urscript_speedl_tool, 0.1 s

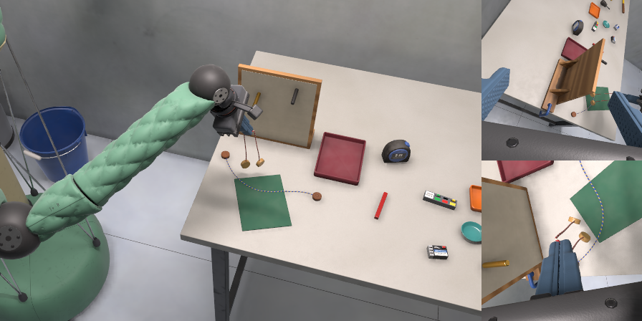R 28 942 878, 40 89 22, -25 34 -91, 0. L -75 704 1270, 72 62 -30, -12 -31 -94, 110. Camera 1156, 1 77 64, 100 -1 0

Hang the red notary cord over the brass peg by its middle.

speedl(in_tool([-0.076, -0.149, 0.046, 0.07, 0.06, 0.05]), a=5) # right
rq_move(254) # right
speedl(in_tool([-0.001, 0.004, -0.004, 0.00, 0.00, 0.00]), a=5) # left
rq_move(0) # left
